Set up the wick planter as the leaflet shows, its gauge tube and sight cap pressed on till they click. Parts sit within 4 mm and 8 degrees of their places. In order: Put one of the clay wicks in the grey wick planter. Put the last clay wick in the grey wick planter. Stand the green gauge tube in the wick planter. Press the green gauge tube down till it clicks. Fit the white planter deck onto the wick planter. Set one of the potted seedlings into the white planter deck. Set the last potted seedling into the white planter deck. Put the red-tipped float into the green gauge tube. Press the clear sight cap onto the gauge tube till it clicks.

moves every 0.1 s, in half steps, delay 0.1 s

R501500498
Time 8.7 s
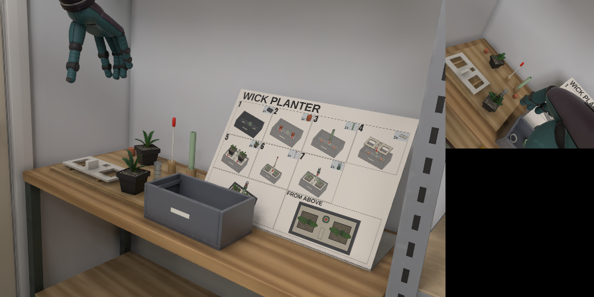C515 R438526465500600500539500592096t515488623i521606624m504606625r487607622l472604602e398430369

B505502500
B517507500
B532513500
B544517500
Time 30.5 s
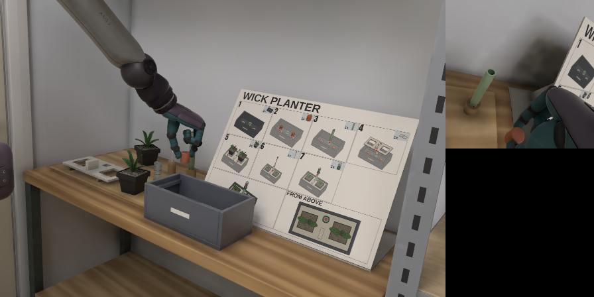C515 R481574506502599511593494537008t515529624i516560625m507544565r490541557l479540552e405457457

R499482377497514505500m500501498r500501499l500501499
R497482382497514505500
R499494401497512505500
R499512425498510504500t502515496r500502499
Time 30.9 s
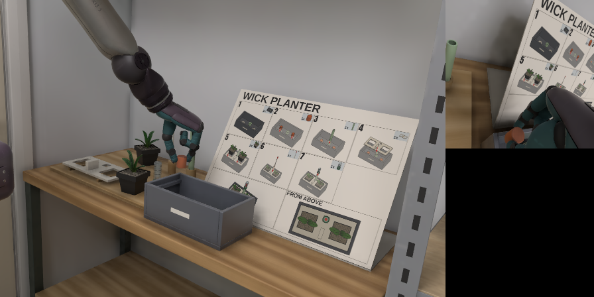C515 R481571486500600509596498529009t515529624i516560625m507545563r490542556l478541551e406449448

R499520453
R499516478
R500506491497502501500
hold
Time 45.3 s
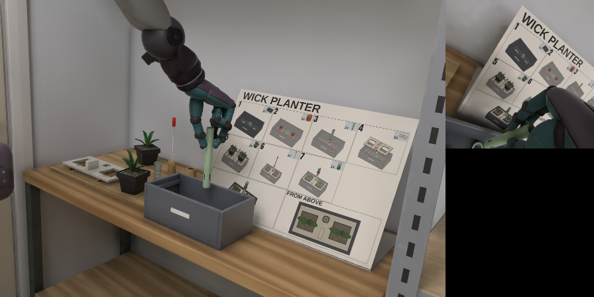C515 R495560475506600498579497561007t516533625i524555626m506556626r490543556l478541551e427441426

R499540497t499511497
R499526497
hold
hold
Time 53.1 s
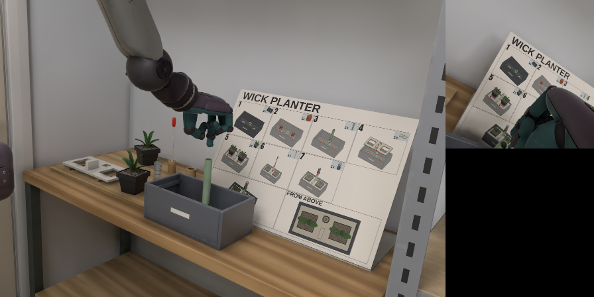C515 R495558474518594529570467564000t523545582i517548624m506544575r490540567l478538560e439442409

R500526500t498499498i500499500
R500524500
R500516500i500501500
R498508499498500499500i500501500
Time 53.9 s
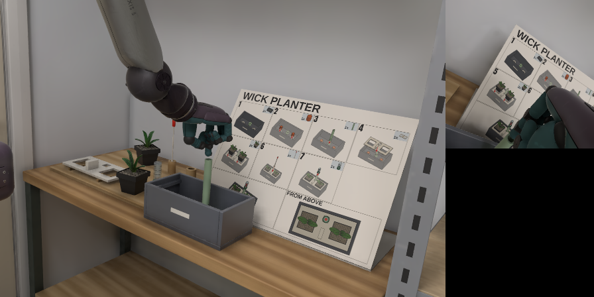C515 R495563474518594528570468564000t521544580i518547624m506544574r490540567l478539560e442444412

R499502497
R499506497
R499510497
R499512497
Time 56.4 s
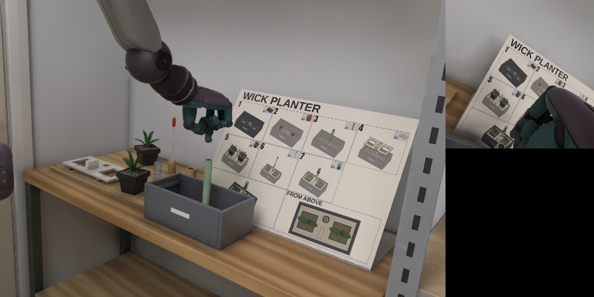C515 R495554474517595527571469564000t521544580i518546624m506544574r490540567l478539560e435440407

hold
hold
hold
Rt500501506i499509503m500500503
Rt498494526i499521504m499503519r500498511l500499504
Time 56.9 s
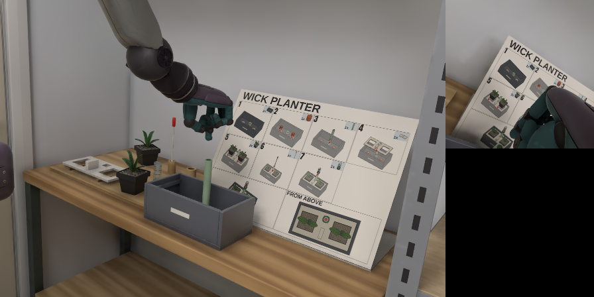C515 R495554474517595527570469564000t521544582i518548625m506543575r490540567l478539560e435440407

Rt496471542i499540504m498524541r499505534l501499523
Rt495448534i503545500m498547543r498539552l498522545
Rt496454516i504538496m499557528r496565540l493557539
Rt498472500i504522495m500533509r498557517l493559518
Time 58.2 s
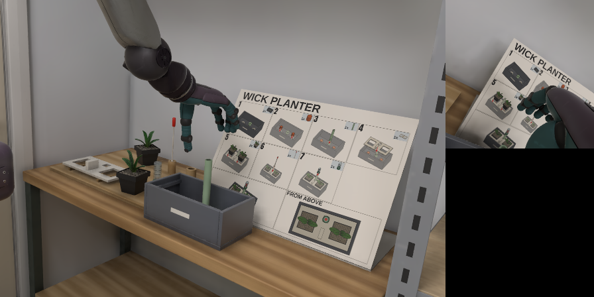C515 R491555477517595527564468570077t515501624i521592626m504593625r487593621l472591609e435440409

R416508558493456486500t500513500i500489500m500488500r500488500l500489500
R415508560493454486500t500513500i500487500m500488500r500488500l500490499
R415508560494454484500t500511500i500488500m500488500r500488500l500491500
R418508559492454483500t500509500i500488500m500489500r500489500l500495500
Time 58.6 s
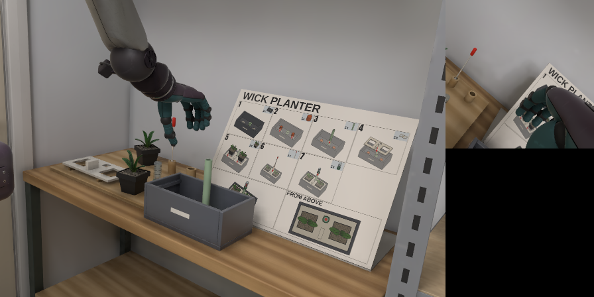C515 R477556487519594528541467585047t515517624i521578625m504578625r487578622l472576609e434440412

R416508558491454485500t500500499i500499500m500499500r500495500l500499500
R418506559493454486500t500505499i500497500m500499500r500497500l500499500
R416508558493454486500t500503500i500497500m500497500
R416508558493454486500m500496500
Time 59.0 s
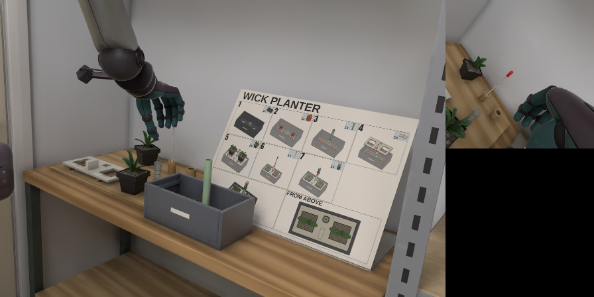C515 R463557498520594528514469594034t515523624i521572625m504572625r487570621l472572609e434441416

R415508560493454486500t500500501i500499500m500499500
R418506559493454486500t500505499i500496499m500499499
R418506559493454486500t500502500i500498500m500499500
R419506557494456484500t499500500i500501500
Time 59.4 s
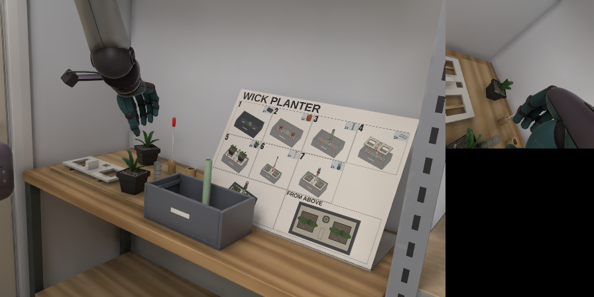C515 R449559508520593530486473595027t515526624i521567625m504569625r487569621l472571609e435443421

R416508558494454484500t500498501i500502501
R416508558492454483500t500499500i500501500
R419508557491454485500
R420510555491454485500
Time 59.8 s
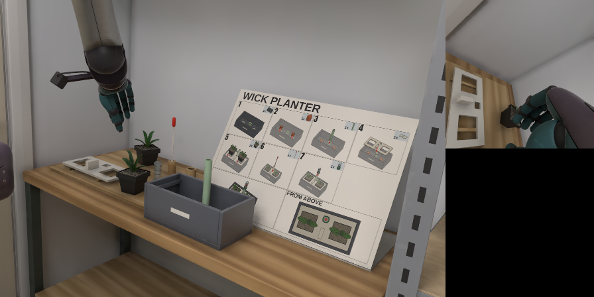C515 R436561518521593531459480589028t515525624i521568625m504568625r487569621l472571609e438447427

R424518551493454486500
R433528546493456486500e629612511
R447548539497458488500e624626522
R456568533501462489500e598626536
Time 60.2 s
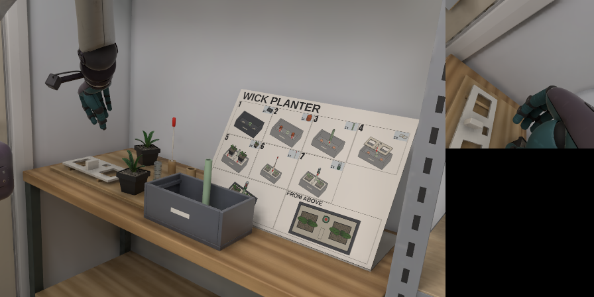C515 R423565527521593531436489576028t515525624i521568625m504568625r487569621l472571609e455462430

R468580521502468490500e553598547
R476582509503474493500
R490558502
R496532498
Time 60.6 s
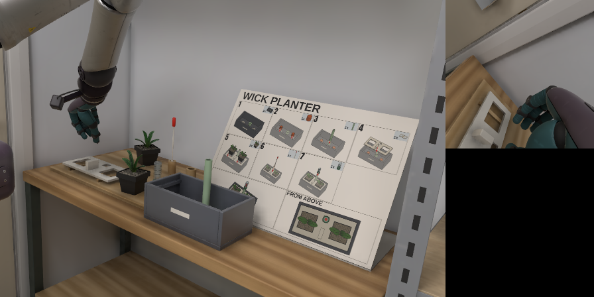C515 R418577531520591536422492563028t515525624i521568625m504568625r487569621l472571609e463477436

hold
hold
hold
R498528495501498498500
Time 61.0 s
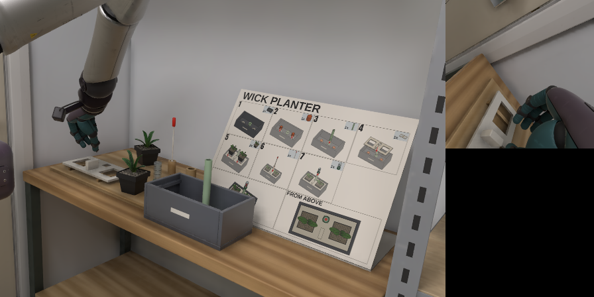C515 R418580531519591537421492561028t515525624i521568625m504568625r487569621l472571609e462477438

R501554494502498496500
R502568496
R503560499503500497500
R503538497
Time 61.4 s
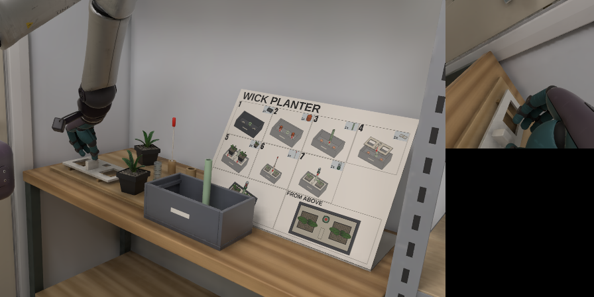C515 R417588531520591537421492560028t515525624i521568625m504568625r487569621l472571609e451473448

hold
R501504498
hold
hold
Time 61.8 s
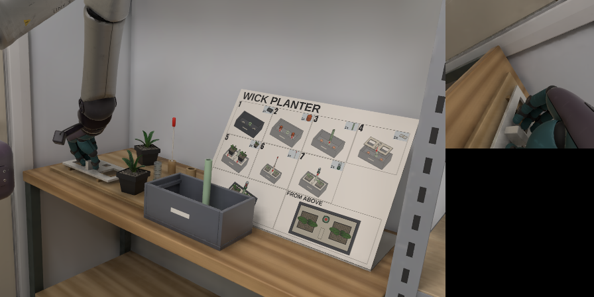C515 R418592531520590538421492560028t515525624i521568625m504568625r487569621l472571609e449473450

hold
Rt500504500i500495500m500495500r500495500l500495500
hold
Rt500504500i500495500m500495500r500495500l500495500
Rt500504500i500495500m500495500r500495500l500495500
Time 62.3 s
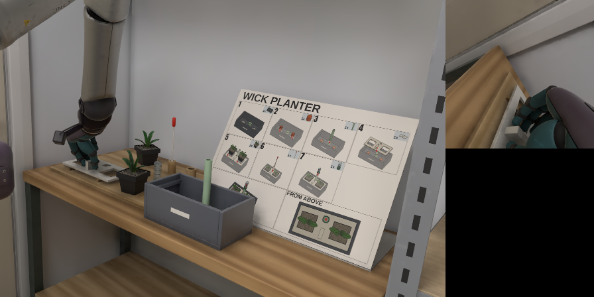C515 R418592531520590538421492560019t515529624i521563625m504563625r487564622l472567609e449473450

Ri500495500m500495500r500495500l500495500
Rt500503500i500495500m500495500r500495500l500495500
Rt500504500i500495500m500495500r500495500l500495500
Ri500495500m500495500r500495500l500495500
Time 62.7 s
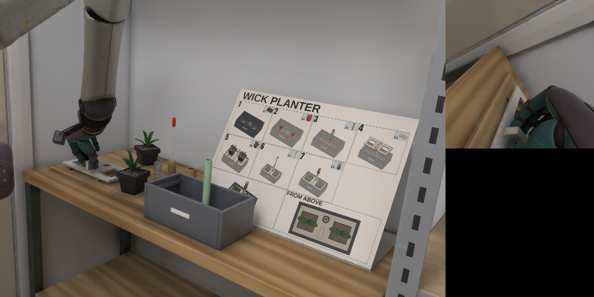C515 R418592531520590538421492560010t515532624i521558626m504558626r487558622l472560609e449473450

Rt500499500m500500499r500495500l501494500
Rt501508497i500496498m500498498r500495500l501495500
Rt502518494i499493497m500496498r500497499
Rt502525491i499490496m500494498r501497499
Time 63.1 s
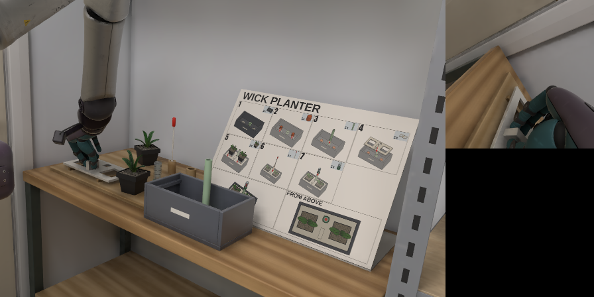C515 R418592531520590538421492560008t516533624i521556625m504556625r487554622l473554609e449473450

R499486497t501516495i499492497m500496498
R501464498t500514495
R501440498
R502428496t500515495i500490496r500498499e551494437
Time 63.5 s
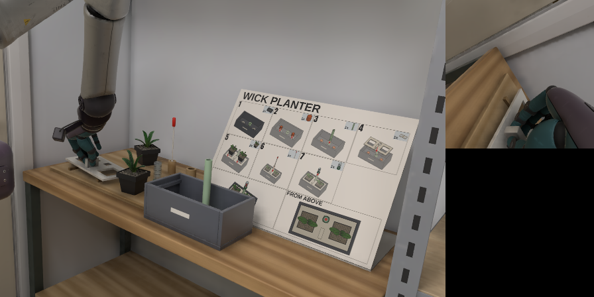C515 R418588531520590538421492560007t516534624i520557626m504556625r488553622l473553609e451471447

R499422497t500516495i500489496m501495498e588530419
R504410495t500519493i500488495m501494498e609558402
R515390491501500498500t500521492i499487495e601556395
R530382474m500494497e582542388
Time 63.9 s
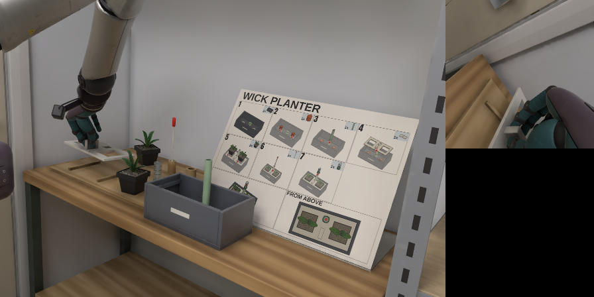C515 R419573531521590538421493561007t516535624i521556625m504556626r488552621l473553609e465477432

R549396450503498499500
R571422427m500493496
R588452413503498499500
R594472405
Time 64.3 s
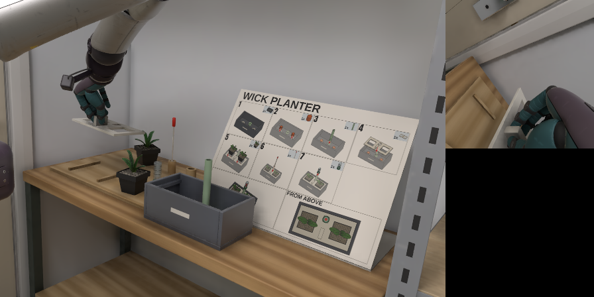C515 R429558521521590539420493560007t516535624i520557626m504556625r488552621l473553609e476482411

R598484402501498498500
R598488402e528572357
R598490402501498498500
R598490402
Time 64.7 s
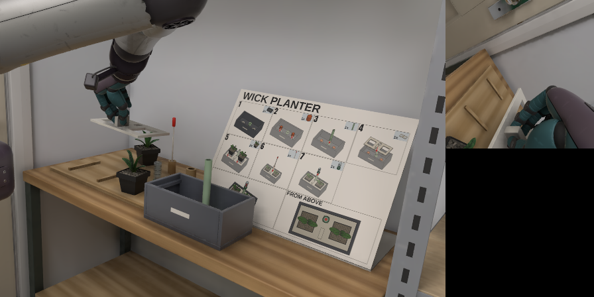C515 R446556505522589540420493559007t516535624i520557626m504556625r488552621l473553609e481493387

R598490402501498498500
R598488402
R598488402e476558390
R599490400501498498500
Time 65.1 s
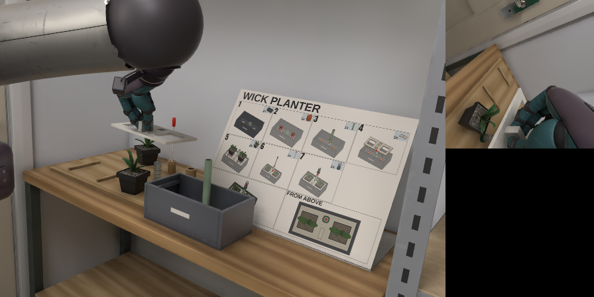C515 R462554488522589541419493558007t516535624i520557626m503556625r488552621l473553609e479503366

R598490402
R597492404t499520492
R595496407
R581512419500500500500e473542448
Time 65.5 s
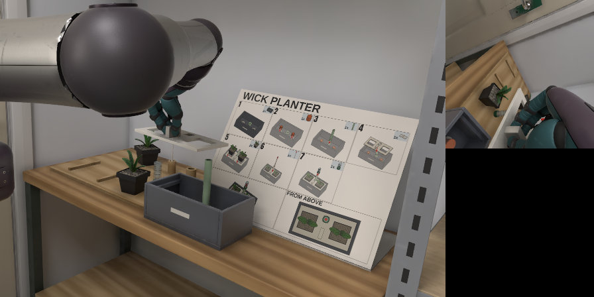C515 R479552472522588542418493557007t516535624i520557626m503556625r488552621l473553609e473510351

R558536441
R531546466
R511536485
R502516496499500497500
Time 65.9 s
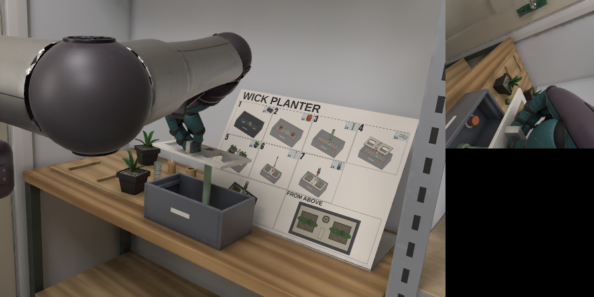C515 R487558464522588542418493557007t516535624i520557626m503556625r488552621l473553609e470517346

R500504500
hold
hold
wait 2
R496498500
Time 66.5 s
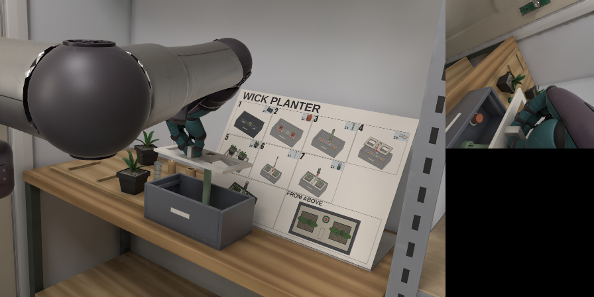C515 R487559464523588542418494557007t516535624i520557626m503556625r488552621l473553609e471517346

R495498502t498519493m501492496r500501500
hold
hold
hold
R498502499504496500500
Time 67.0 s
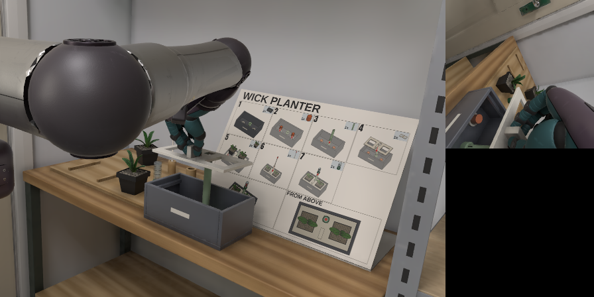C515 R487559464523588542418494557007t515535624i520556625m504556625r487553621l473553609e471517347

R499506497507492499500
R499506497
R498504499504496500500
hold
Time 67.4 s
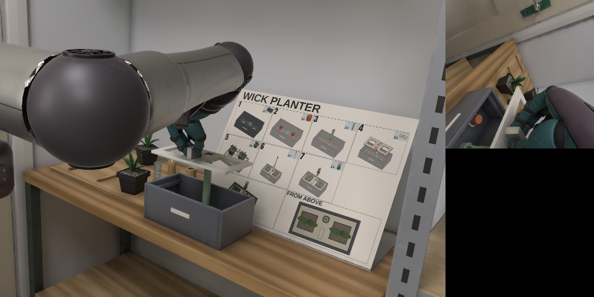C515 R487560464521587545416492554007t515535624i520556625m504556625r487553621l473553609e470520346

hold
R498498499
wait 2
R498500499
R498502499498504499500
R498506499
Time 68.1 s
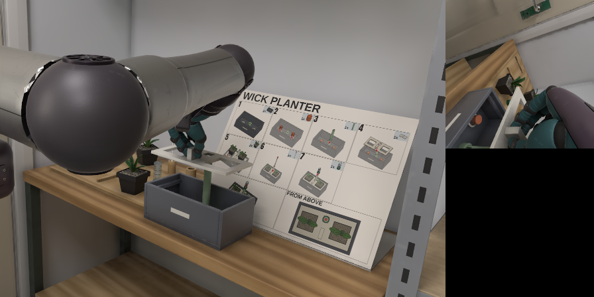C515 R487560464521586546416492554007t515535624i520556625m504556625r487553621l473553609e470520346

R498508499
R498512499500502500500
R497514501
R497514501
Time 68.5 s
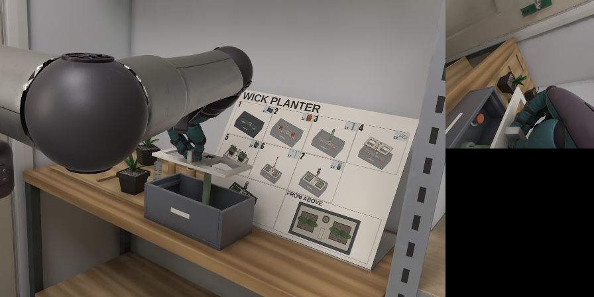C515 R487562464522587545417492556007t515535624i520556625m504556625r487553621l473553609e470520346

R497512501
R498512499t500520493r500501501
R498512499
R498514499
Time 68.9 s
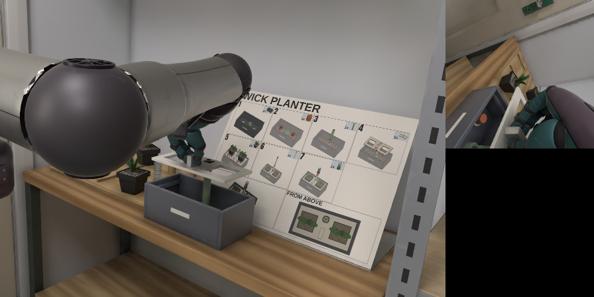C515 R487564464522587545418492556007t515534624i520556625m504556625r487553621l473553609e470521346

R498514499
R496514498
R496514498
R496514500
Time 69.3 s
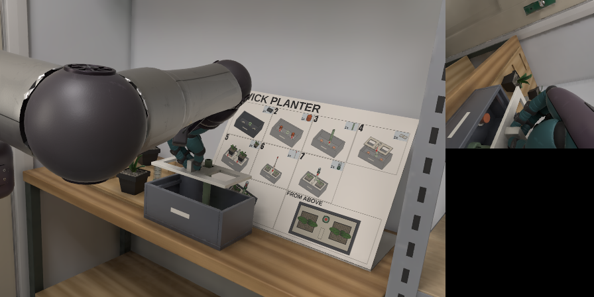C515 R487567464522587545418492556007t515535624i520556625m504556625r487553622l473553609e470522346

R497514501
R497512501
R498512499
R498512499
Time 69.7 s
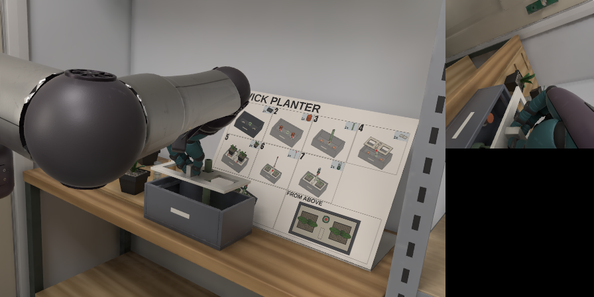C515 R487569464522587545418492556007t515535624i520556625m504556625r487553622l473553609e470523346

R498514499
R498514499
R497514501e498518499
R498514499e498516499
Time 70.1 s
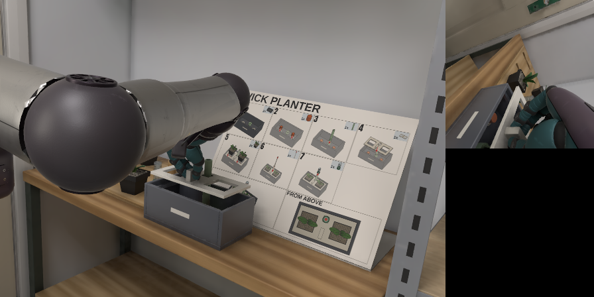C515 R487572464522587545418492556007t515535624i520556625m504556625r487553622l473553609e470525346

R498514499
R498512499
R497512501
R496508500
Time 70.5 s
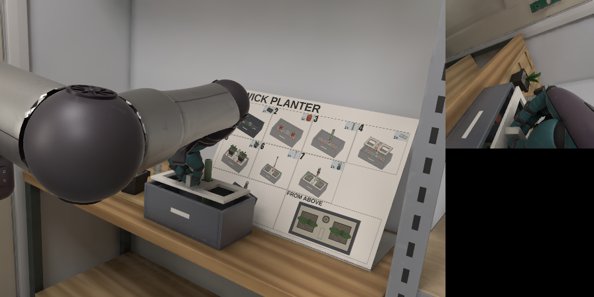C515 R487574464522587545418492556007t515535624i520556625m504556625r487553622l473553609e470527346

hold
hold
R498500499
Rt501520492i500488495m501491495r500499500
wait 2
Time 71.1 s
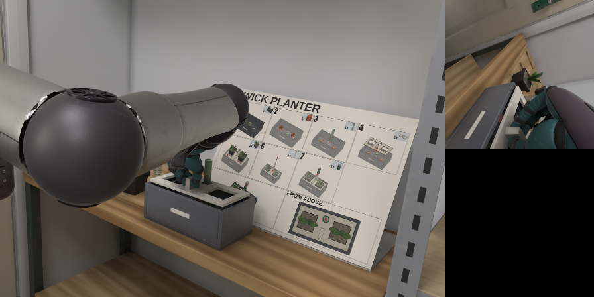C515 R487575464522587545418492556007t515534624i521556625m504556625r487553622l473553609e469527346

hold
R497500501502502501500
R497502501503502499500
R497506501
R497508501503502499500
